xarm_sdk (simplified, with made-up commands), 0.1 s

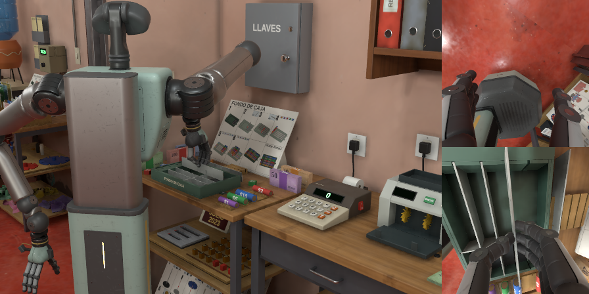R 484 -166 886, 15 -12 -98, 75 -63 19, 0, tips 0 -8 144, 23 6 146, 0 6 146, -23 6 146. L 134 371 508, 0 0 -100, 97 -25 0, 126, tips 0 76 145, 23 -74 147, 0 -74 147, -23 -74 147. Base. Camera -1549 -560 1518, 95 14 -26, 15 -99 0
right.set_servo_cartesian([483.6, -165.6, 885.8, 168.8, -0.1, 49.7])
right.set_gripper_position(0)
right.move_thumb(0.0, -8.4, 144.0)
right.move_index(23.0, 5.9, 146.2)
right.move_middle(0.0, 6.2, 145.9)
right.move_ring(-23.0, 6.2, 146.3)
left.set_servo_cartesian([134.0, 370.9, 508.1, -179.9, -0.1, 75.4])
left.set_gripper_position(850)
left.move_thumb(0.0, 75.7, 144.9)
left.move_index(23.0, -74.0, 146.6)
left.move_middle(0.0, -74.0, 146.6)
left.move_ring(-23.0, -74.0, 146.6)
base.move(0.0, 0.0, 0.0)

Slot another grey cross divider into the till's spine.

right.set_servo_cartesian([484.9, -164.3, 885.3, 168.8, -0.1, 49.7])
right.move_thumb(0.0, 14.7, 130.0)
right.move_index(23.0, -9.0, 139.1)
right.move_middle(0.0, -7.4, 139.6)
right.move_ring(-23.0, -8.6, 139.2)
left.set_servo_cartesian([134.0, 371.3, 508.0, -180.0, -0.2, 75.4])
base.move(0.0, 0.1, 0.0)
